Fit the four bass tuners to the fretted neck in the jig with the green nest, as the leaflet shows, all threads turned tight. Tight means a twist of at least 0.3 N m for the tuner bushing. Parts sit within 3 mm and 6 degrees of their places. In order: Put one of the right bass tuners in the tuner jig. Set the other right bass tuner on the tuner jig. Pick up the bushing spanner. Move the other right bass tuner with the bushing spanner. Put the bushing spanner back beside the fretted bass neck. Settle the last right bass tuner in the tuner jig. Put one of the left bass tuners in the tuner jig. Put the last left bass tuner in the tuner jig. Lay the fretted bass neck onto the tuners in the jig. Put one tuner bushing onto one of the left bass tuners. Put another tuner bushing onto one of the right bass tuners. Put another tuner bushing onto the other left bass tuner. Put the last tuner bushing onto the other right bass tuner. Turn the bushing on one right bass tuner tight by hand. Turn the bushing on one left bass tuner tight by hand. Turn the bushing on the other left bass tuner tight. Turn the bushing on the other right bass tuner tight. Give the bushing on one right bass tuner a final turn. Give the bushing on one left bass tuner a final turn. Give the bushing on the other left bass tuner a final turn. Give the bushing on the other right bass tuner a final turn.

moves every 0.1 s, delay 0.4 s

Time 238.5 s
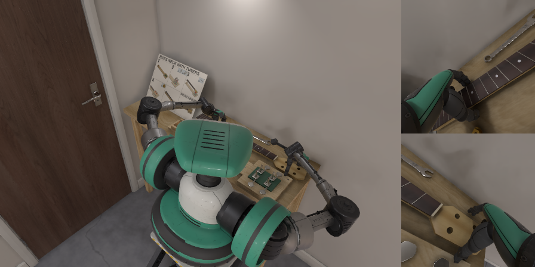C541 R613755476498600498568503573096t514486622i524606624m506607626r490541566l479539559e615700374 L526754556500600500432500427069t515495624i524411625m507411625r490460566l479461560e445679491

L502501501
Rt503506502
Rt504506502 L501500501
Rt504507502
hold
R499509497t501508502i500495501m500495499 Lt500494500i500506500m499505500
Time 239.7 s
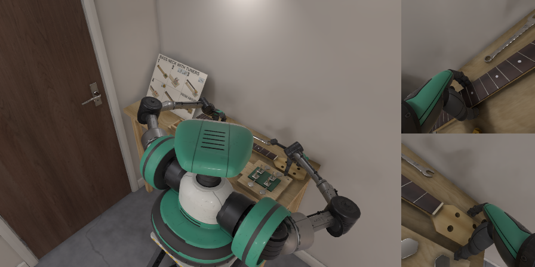C541 R612754475499600498568502574093t515493624i523601625m506602625r490541566l479539559e615700373 L526754556500600500432500427058t515490624i524418625m506416625r490460566l479461560e445680491

Rt500507500i500495500m500495500 Lt500501500i499500500m500505500
Ri500495500m500495500 Lt500495500i499503500m500502500
Ri500495500m500495500 Lt501480497i499509499m500508498r500500498l500500498
R501503500t500508501i500495500m500495500 Lt502467492i499516497m500514496r500500497l501500497
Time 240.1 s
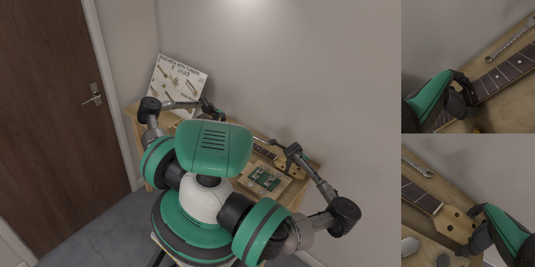C541 R612754475500600499568501573083t515496624i523594625m506595626r490541566l479539559e615700373 L526754556500600500432500427050t515487624i524422625m506421625r490460566l479461560e445679491

Rt500508501i500495500m500495500 Lt503464491i499518497m499516495
Rt500506500i500495500m500495500 Lt503464490i498520496m499518495r500500497l501499497
Rt500504500i500495500m500495500 Lr500500497
Rt500504500i500495500 Ll500500498
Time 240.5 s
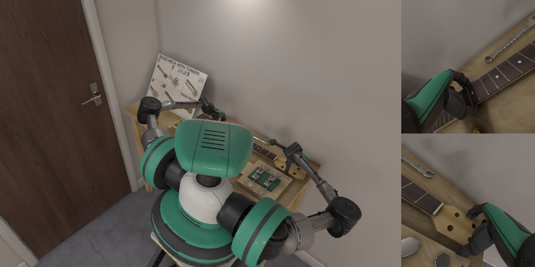C541 R612754475500600500568500573069t515504624i523587625m506588625r490541566l479539559e615700373 L526754556500600500432500427047t515484624i524423625m507422625r490460564l479461557e445679491

Rt500504500i500495500m500495500 Lr500500497l500500498
Rt500504500i500495500m500495500
Rt500504500i500495500m500495500 Lr500499497l500499498
Rt500504500i500495500m500495500
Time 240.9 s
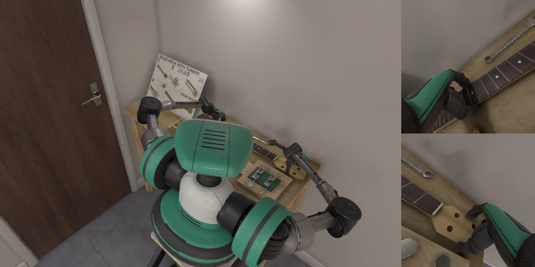C541 R612754475501600500568499573060t515508624i523583625m506585625r490541566l479539559e615700373 L526754556500600500432500427046t515485624i523423625m506423625r490460561l479460555e445679491

Rt500504500i500495500m500495500
Rt500499500i500495500m500495500 L499501500r499499498l500499498
Rt500499500i500495500m500495500
Ri500495500m500495500
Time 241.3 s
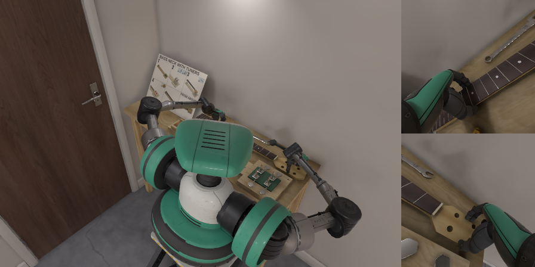C541 R612754475501600500568499573051t515513624i524579626m506579625r490541566l479539559e615700373 L526754556500600500432500427046t515484624i523423625m506423625r490459558l479459553e445679491

Ri500494500m500495500 Lr500498499
Ri500494500m500495500
Ri500494500m500495500
Ri500493499m500495500
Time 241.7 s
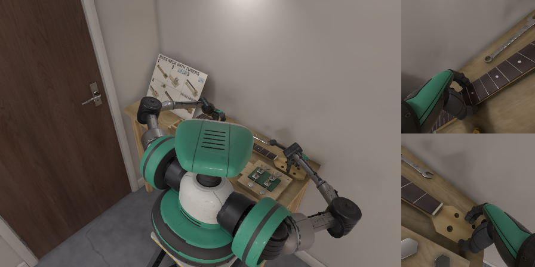C541 R612754475501600500568499573048t515513624i524577626m506574625r490541566l479539559e615700373 L526754556500600500432500427046t515484624i523423625m506423625r490459556l478459551e445679491

Ri500493499m500495500
Ri500493499m500495500
Rm500495500
Ri500495500m500496500
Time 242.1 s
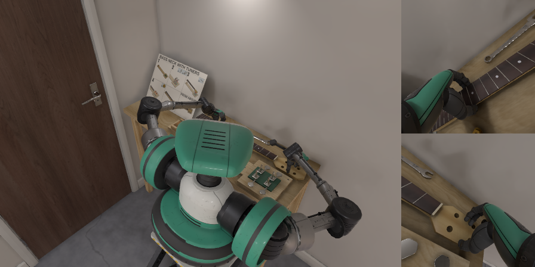C541 R612754475501600501568499573043t515512624i524573626m506568625r490541566l479539559e615700373 L526754556500600500432500427046t515484624i523423625m506423625r490457556l478459551e445679491

Rm500496500
Ri499496500m501496500
Ri499495500m501495500
Ri499494500m500495500
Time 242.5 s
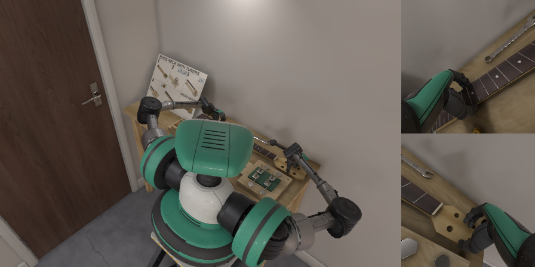C541 R612754475501600500568499573037t515512624i524567625m506561625r490541566l479539559e615700373 L526754556500600500432500427046t515484624i523423625m506423625r490457556l478459551e445679491

Ri500494500m500495500
Ri500493499m500495500
Ri500493499m500495500
Ri500493499
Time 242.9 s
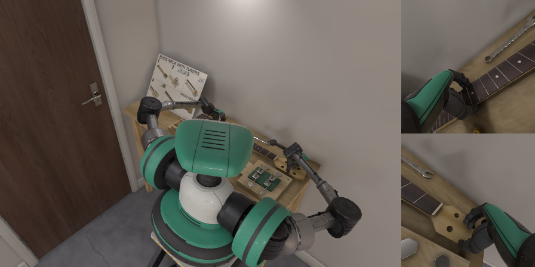C541 R612754475501600500568499573033t515512624i524564626m507556625r490541566l479539559e615700373 L526754556500600500432500427046t515484624i523423625m506423625r490457556l478459551e445679491

hold
Ri500495500 Lt502464490i499519496
Ri500495500
Ri500495500
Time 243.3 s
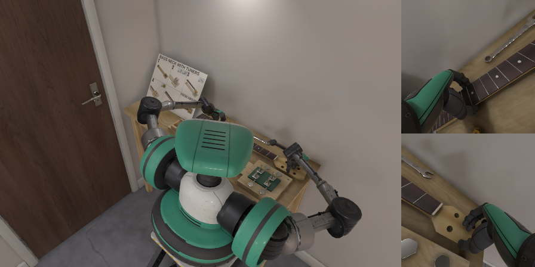C541 R612754475500600500568499573027t515512624i524557625m506551625r490541566l479539559e615700373 L526754556500600500432500427046t515484624i523423625m506423625r490457556l478459551e445679491

Rt501518498i498495498m499495498r500500499
Rt502532494i497490495m499489494r500500497l500500497
Rt503542487i495484492m498485490
Rt503533488i497487494m499489493r500500497
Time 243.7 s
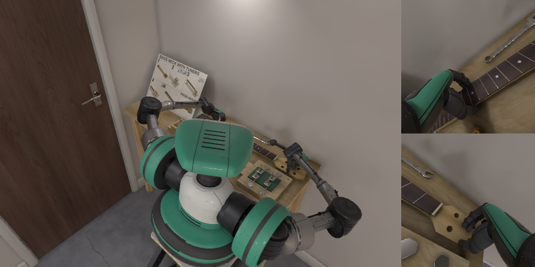C541 R612754475500600500568499573024t515513624i524552626m506550625r490541566l479539559e615700373 L526754556500600500432500427046t515484624i524423625m506423625r490457556l478459551e445679491

Rt502522491i497489496m499494496r500500497l501501498
Ri496490496l501501498
Rt499496504i503504502m501510506r500500504l500499504
R500500500i503511502m501519506r500500503l500500502
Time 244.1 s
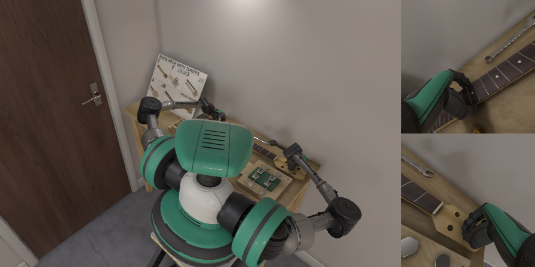C541 R612754475500600500568500573000t516538620i523545622m505540620r490540563l479540557e615700373 L526754556500600500432500427046t515484624i524423625m506423625r490457556l478459551e445679491

R499495500t499491502i503518502m501522504r500500502l500500502
R500491500t500485501i501524500m501522501r500500502l500500502
R501489502t500481500i500524499m500520500l500500501
R503492503t500481500i499520499m500519500
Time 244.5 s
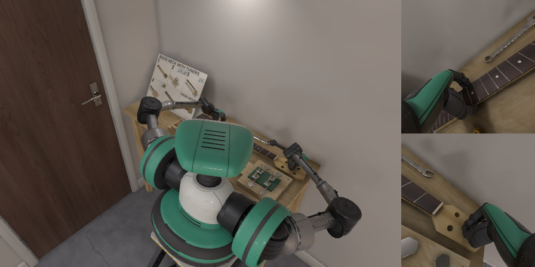C541 R612754475500600500568500573000t515537623i523549625m506548624r490540564l479539558e615700373 L526754556500600500432500427046t515484624i524423625m506423625r490457556l478459551e445679491

R503496504t500482500i500517500m500519500l500500501
R504499503t500482500i500516501m500518500
R502500502t500482500i500517501m500518500
hold
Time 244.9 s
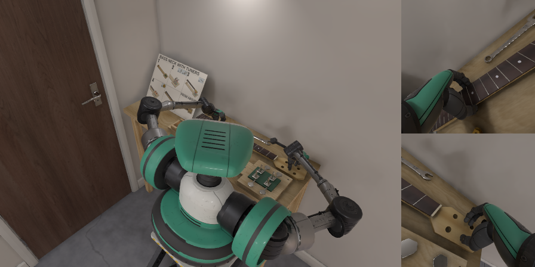C541 R612751475500600500568500574042t515518624i524577625m506575625r490540566l478540559e616699373 L526754556500600500432500427046t515484624i524423625m506423625r490457556l478459551e445679491

R499500501500499500500m500507500
R500500500
hold
hold
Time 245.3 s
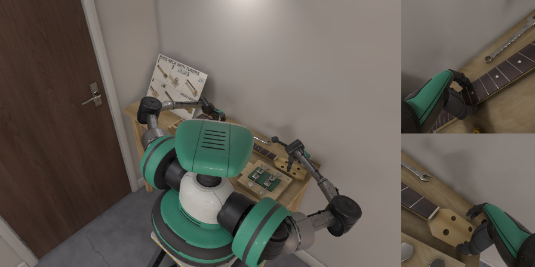C541 R614751476500600500568500573084t515497624i524597626m506596625r490540566l478539560e615699374 L526754556500600500432500427046t515484624i524423625m506423625r490457556l478459551e445679491

hold
hold
hold
R500499501
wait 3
R499505499e500498500
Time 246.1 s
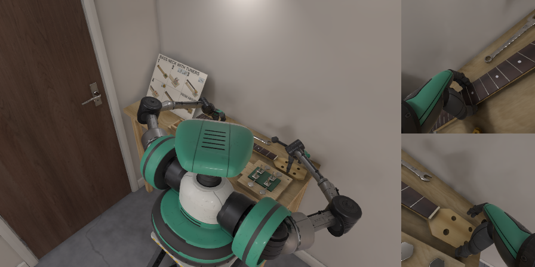C541 R614751476500600500567500574088t515495624i523598626m506598625r490540566l478539560e615699374 L526754556500600500432500427046t515484624i524423625m506423625r490457556l478459551e445679491

R498510499
R499512499
R499511499
R500509500
R499508500
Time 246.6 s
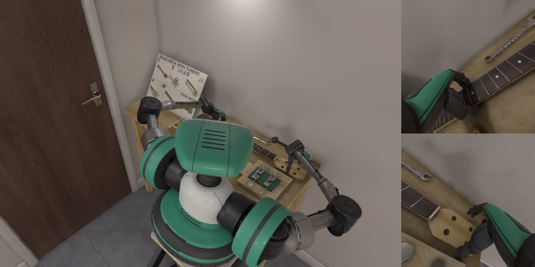C541 R613752476500600500567500574088t515495624i523598626m506598625r490540566l478539560e615698374 L526754556500600500432500427046t515484624i524423625m506423625r490457556l478459551e445679491

R500507500
R500505500
hold
hold
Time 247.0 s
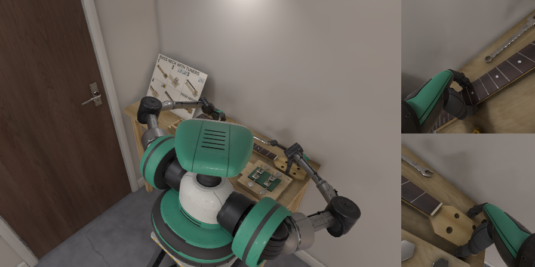C541 R613756476500600500567500574088t515495624i523598626m506598625r490540566l478539560e615700374 L526754556500600500432500427046t515484624i524423625m506423625r490457556l478459551e445679491

hold
R499500499t500506500i500496500m500495500
R498499499
Rm500495500
Rt500501500i500497500m500495500
R500499500i500497500m500495500
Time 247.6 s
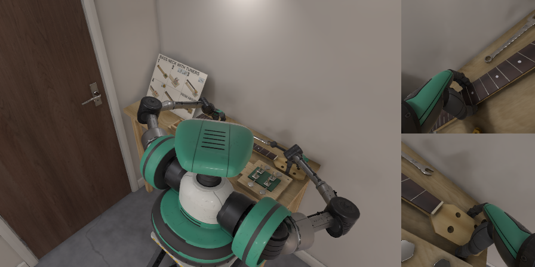C541 R613757476500600500567500574088t515495624i523598626m506598625r490540566l478539560e615701373 L526754556500600500432500427046t515484624i524423625m506423625r490457556l478459551e445679491

Ri500497500m500499500
Rt500508501i500499500m500498500l501500499
Rt501523500i500493500m500491499r500500497l501500498
Rt502536497i499486500m500484498l501500497
Rt502539495i499482500m500481497r500500497
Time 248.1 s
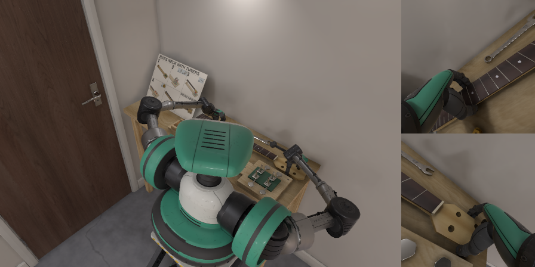C541 R613757476500600500567500574078t515499624i523592626m506592625r490540566l478539560e615701373 L526754556500600500432500427046t515484624i524423625m506423625r490457556l478459551e445679491

Rt502539494i499481500m500480497r500500497l501500497
Rt502538495r500500497
Rl500500498
R500491500r500500497l500500498 L500493500
R500477500 L500479500
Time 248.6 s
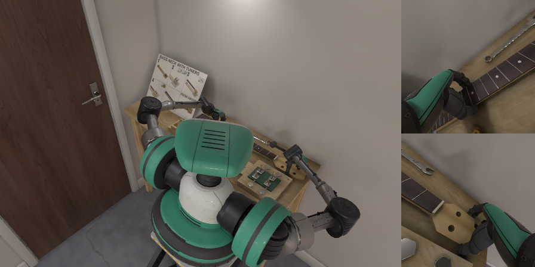C541 R613757475500600500567500574074t515503625i524592625m507592625r490540562l479540556e615701373 L526754556500600500432500427046t515484624i524423625m506423625r490457556l478459551e445679491

R499465499m499480497r500501497l500501498 L499465499
R496459496 L497457495
R489464488e505485494 L490460487
R480471479r500501498l500501498e507487487 L481469478
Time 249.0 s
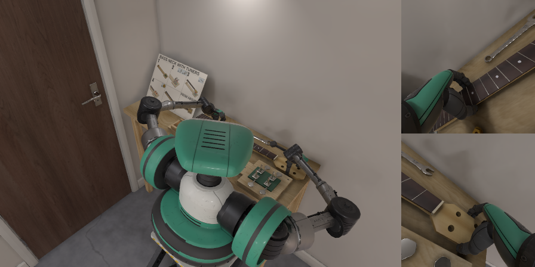C541 R613752476500600500567500574074t515503625i524592625m507592625r490540559l479540554e615699373 L526749557500600500432500426046t515484624i524423625m506423625r490457556l478459551e444679490

R472481472e507491483 L472479471
R467487469e506495484 L467486468500500500500
R464491472r499502499e503497490 L464490471
R462495478 L463494477
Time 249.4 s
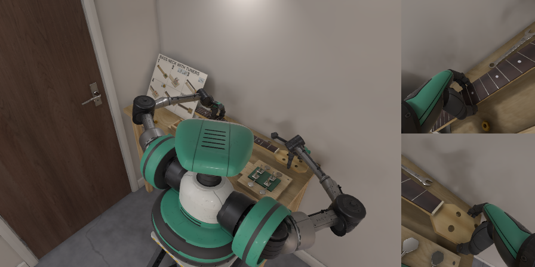C541 R608739470500600500567500574074t515503625i524592625m506592625r490541557l478541552e617694370 L521736551500600500432500426046t515484624i524423625m506423625r490457556l478459551e436677487

R462497486 L462496484499500500500
R461499492 L462498490
R462500495 L463498493
R464500496500499500500 L465498494e481517477
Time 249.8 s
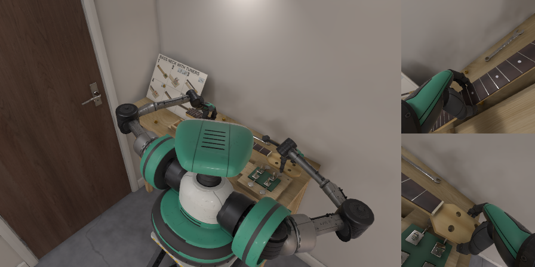C541 R594736460501600500567499574074t515503625i524592625m506592625r490543556l478541551e619693366 L506733540500600501433501426046t515484624i524423625m506423625r490457556l478459551e420683477

R472500496 L473498495e487517482
R483499497 L484499497e493510490
R493499499 L494498498
R498500500
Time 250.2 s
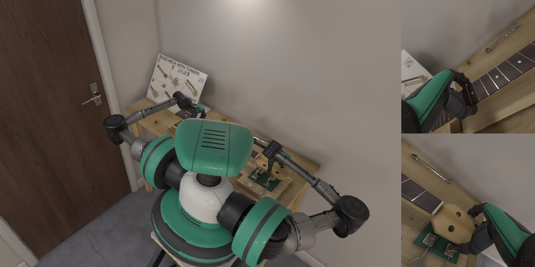C541 R581736458501600500567499574074t514503625i524592625m506592625r490543556l478541551e617694371 L493733538500600501433501426046t515484624i524423625m506423625r490457556l478459551e410690467

hold
Rt504538494
hold
hold
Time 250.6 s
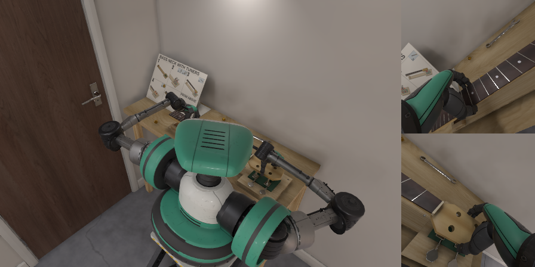C541 R577736457501600500567500574074t514503625i523592625m506592625r490543556l478541551e616694373 L489733537500600500433500426046t515484624i524423625m506423625r490457556l478459551e408693464

hold
R499501499500501501500 L503501501500501500500
R498503498 L504503502500502500500
R498505498500501500500 L503506501
R499507499e500500500 L502506500
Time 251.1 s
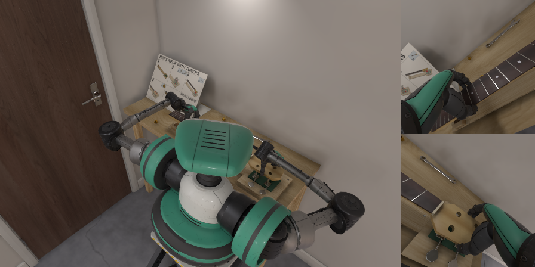C541 R577736457501600500567500574074t514503624i523592625m506592625r490543556l478541551e616694373 L489733537500600500433500426046t515484624i524423625m506423625r490457556l478459551e408693464

R499508500 L501508499
R500508500 L501508499
R499506500
L500501499
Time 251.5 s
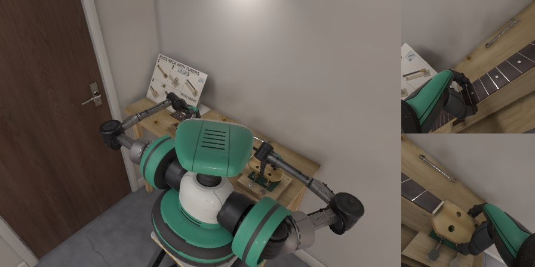C541 R576738457500600500568500574074t514503624i523592625m506592625r490543556l478541551e616695374 L490735538500600500432500427046t515484624i524423625m506423625r490457556l478459551e409692465

hold
hold
hold
R500506500 L501505499
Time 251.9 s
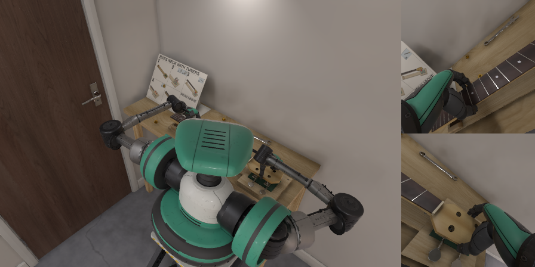C541 R576741457500600500568500574074t514503624i523592625m506592625r490543556l478541551e616696373 L490738538500600500432500427046t515484624i524423625m506423625r490457556l478459551e409692465

R500513500 L501512499
R499516500 L501515499
R499513499t505538495 L501513499
R499510499 L500510498
R500508500 L500507498
R500506500 L501505498
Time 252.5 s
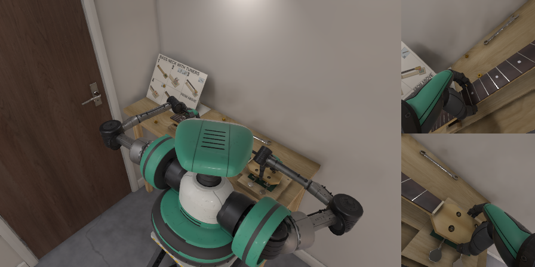C541 R576744457500600500568500574074t514503624i523592625m506592625r490543556l478541551e616698373 L490741538500600500432500427046t515484624i524423625m506423625r490457556l478459551e409692465

R499506500 L501505499
hold
hold
hold
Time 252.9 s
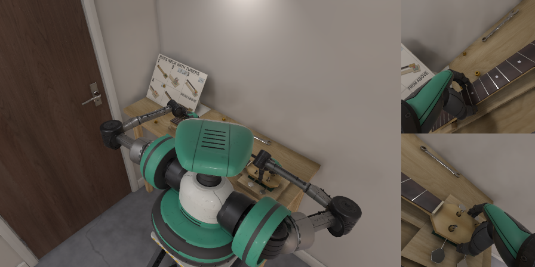C541 R576749457500600500568500574074t515503624i523592625m506592625r490543556l478541551e615700373 L489746538500600500432500427046t515484624i524423625m506423625r490457556l478459551e409692465

Rt502519500i499490501m500489500 L501504499t501481497i499510499m500509498
Rt500501500i500501500m500500501 Lt500499500i500500501m500501500
Rt500499500m500501500 Lt500501500i500499500m500499500
Rt500499500i500501500m500501500 Lt500501500i500498500m500498500
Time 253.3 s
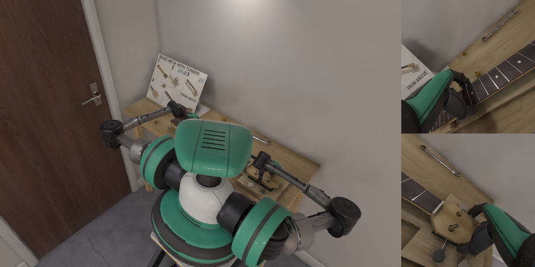C541 R576749457501600500568499574074t515503624i523592625m506592625r490543555l478541551e615700373 L490746538500600501432501427046t515485624i524423625m506423625r490457556l478459551e409691465

R500502500t500498500i500502500m500502499 Lt500501500i500498499m500498500
Rt501498500i500503500m500502500 Lt500502500i500497500m500497500
Rt501491500i500508500m500508500r500498504l500500502 Lt501508500i500492500m500492500r500502504l500500502
Rt501488499i500510499m500511500l500499503 Lt501506500i500494500m500494500r500501504l500501503
Rt500491499m500509500r500498509l501498506 Lr500502507l501502506
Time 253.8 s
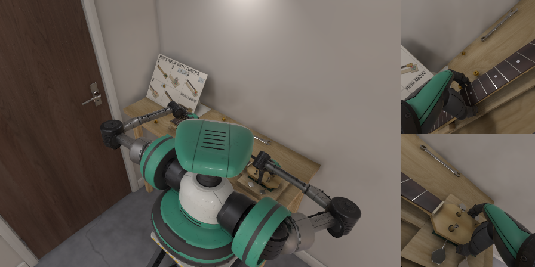C541 R576749457501600500568499573079t514500624i523595625m506594625r490543555l478541551e615700373 L490747538500600500432500427051t514487625i524421626m506421625r490457556l478459551e409691465

Ri500502500m500504500r500499508 Lt500500499r500500504l500501503
Rr500500508l500500503 Lt500499500m501500500r500500504
Rr500500507l500500502 Lr500500502l500500502
Rr500502507l500500502 Lr500500502
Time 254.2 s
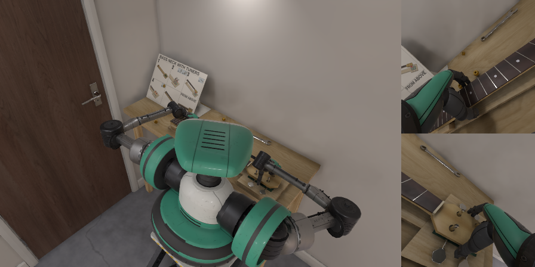C541 R576749457501600500568499573096t515489623i523605624m506605625r490539560l478540555e615700373 L490747537500600500432500427063t515493625i524414625m506414625r490459561l478460555e409691465

R501503500r500502506l501499502 L500499501r500500502
R501502500r500502505 L500498500r500500502l500500502
Rr499502502 Lr500501501
R501496500r499501500 L501493500r500501501
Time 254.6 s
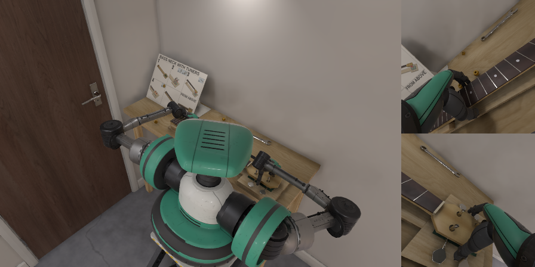C541 R576749457501600501568499573096t515489623i523605625m506605625r490539568l478540558e615700373 L490747538500600500432500427063t515492625i524414625m507414625r490459564l478460557e409691465

R501486499e502491500 L500483500l501500501
R500476499r500499498e502486501 L500474500
R500470500r501498496 L500470500e500501500
R500471500 L500472500l500501500e501501501
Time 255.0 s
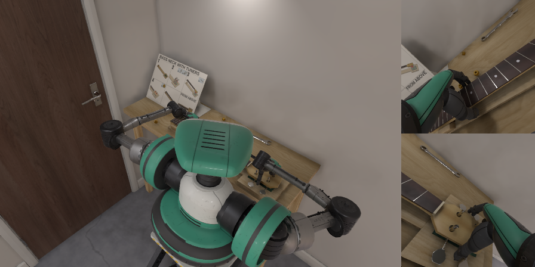C541 R576748457501600500568499574096t515489623i523605624m506605625r490541571l479539559e615700373 L490746538500600500432500427062t515492625i524414625m507414625r490459566l478460559e409691465

R500477500r500500498 L500477500e502502502
R500484500r500500498 L500484500e501500501
R500493500 L500492500
R500497500r500500499
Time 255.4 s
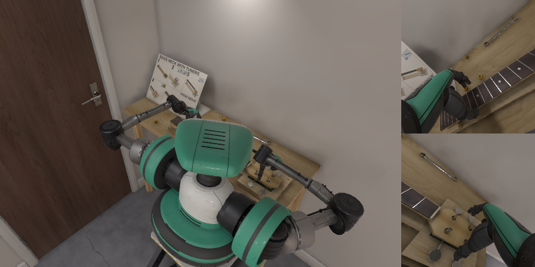C541 R576738457500600500568500574096t515489623i523605624m506605625r490540568l479539559e616694374 L490735538500600501432501427062t515492625i524414625m507414625r490460566l479461560e409692465

hold
hold
R517493483 L504500502500506500500t500495500i500506500m500506500
R534486465 L508501504500513500500t500489500i500511500m500511500
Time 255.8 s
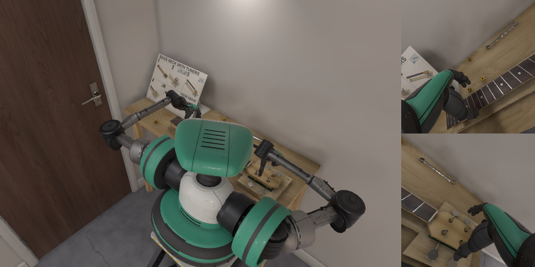C541 R576734457500600500568500574096t515489623i523605624m506605625r490540566l479539559e616692374 L490731538500600500432500427062t515492625i524414625m507414625r490460566l478461559e409692465

R545482454 L511501504500516500500t500489500i500512500m500512500
R545483453 L512500503500516500500t500500499i500501500m500501500
R544484455e504489431 L511501504500516500500t500491499i499504500m500504499r500500499l500499499
R544484456e497487432 L510502505500517500500t500499500i500503500m500503500r500500499l501500500
R544484456 L510502505500517500500t500496500r499500500
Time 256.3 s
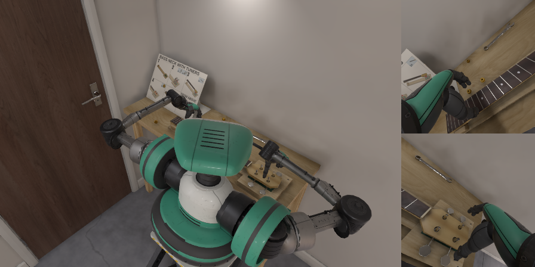C541 R584730449500600500568500574096t515489623i524605624m506605625r490540566l479539559e621691358 L492731539500600500424500435049t515485625i524422625m507422625r490460566l478461559e411690468

R544483455 L510501504500516499500t500495499i500503499m500503499r500500501
R543484455 L510501504500516499500t501481496i499509498m499508497r500500498l500499498
R543484455 L510502504500516500500t500498500i500502500m500502500r501500500l500499500
R544484455 L510504504500516500500t500504501i500498501m500498501
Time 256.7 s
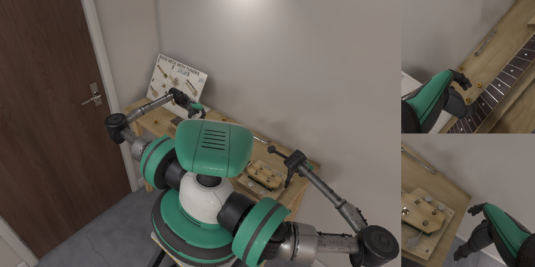C541 R602724431500600500568500574096t515489623i524605624m506605625r490540566l479539559e620687331 L496732541500600500411500454037t515480624i523427625m507427625r490460566l479461559e415686473

R544484456 L510505505500516500500r500500501l500500501
R544484456 L510506505500516500500
R544484456 L511507505500516500500
R544483455e478498476 L511512504500516500500
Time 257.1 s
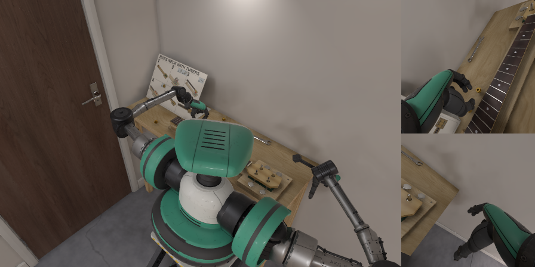C541 R620718413500600500568500574096t515489623i524605624m506605625r490540566l479539559e611683307 L500733542500600500403500476023t515470623i523432625m506432624r490460565l479460559e421682478

R543484455500499499500e481499482 L510516504500516500500
R542485457e486502487 L509518504499516500500
R537486462e491501492 L509515504500514500500
R525491474499500500500 L506511502500510500500
